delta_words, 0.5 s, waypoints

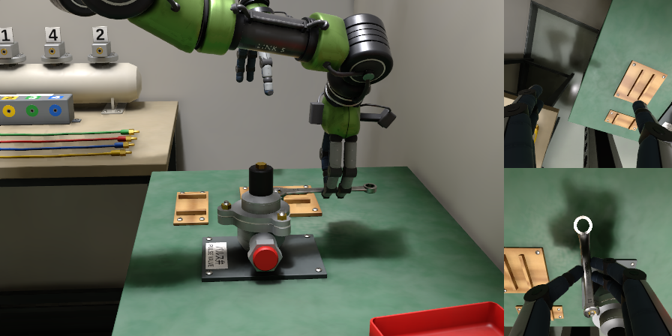R 125 361 989, -6 100 -1, 16 0 -99, 7, tips 0 -14 145, 12 11 146, -12 10 146. L 8 265 1349, 0 100 -1, 32 -1 -95, 126, tips 0 75 145, 12 -73 147, -12 -74 147. Base. Camera 457, 0 32 95, 100 0 0

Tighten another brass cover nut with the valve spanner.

R left 2 near 33 cw 21 close 7t500521490i500484493m500482491 L right 0t500500500i500500500m500500500 B500500500
